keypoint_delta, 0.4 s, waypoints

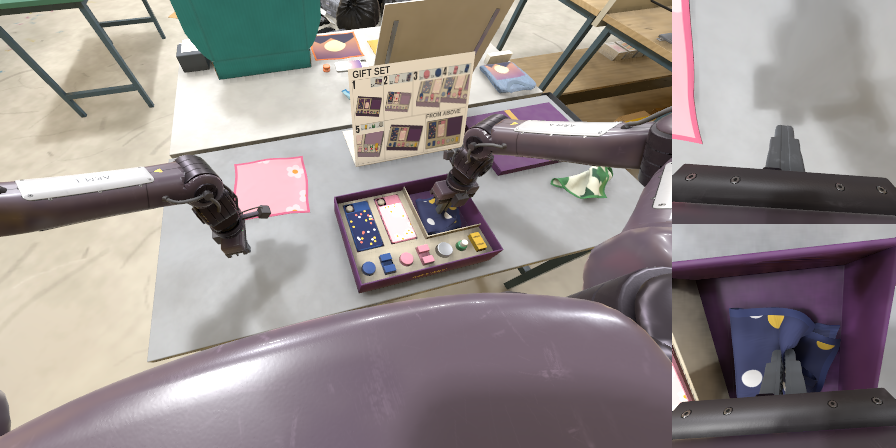R 326 657 428, 0 100 -1, 97 1 24, 3. L -248 639 287, 0 100 -1, 24 0 -97, 0. Base. Head -14 60. Camera 692, 0 87 50, 100 0 0

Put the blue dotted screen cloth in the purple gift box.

R501503501486499495515499503 L500500500500500500500500500 B500500500
